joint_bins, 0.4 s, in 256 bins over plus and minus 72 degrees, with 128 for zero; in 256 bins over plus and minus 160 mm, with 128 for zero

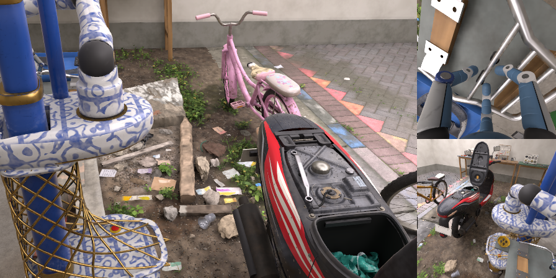R joints -82 66 69 85 -65 85 -11, -162 446 97, 21 -4 -98, -96 16 -21, 36, tips 0 -26 147, 22 13 147, -22 13 147. Torso joints 477. Base. Camera -37 -1244 705, 31 82 -49, 94 -33 3

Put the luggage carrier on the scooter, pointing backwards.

128 130 126 130 127 125 129 65 128 128 128 128 128 128 128 128 128 128 128 128 128
